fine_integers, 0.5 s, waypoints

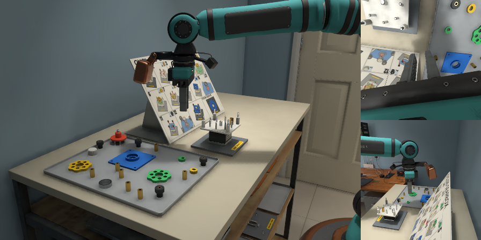R 571 404 140, 0 -1 -100, -50 86 -1, 19. Base. Camera -6 1088 399, 62 -72 -32, -76 -65 0
57079,40367,14034,8155,-30284,141,1930,0,0,0

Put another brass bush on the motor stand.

61991,47666,6496,8163,-30328,110,2230,-4,1,1
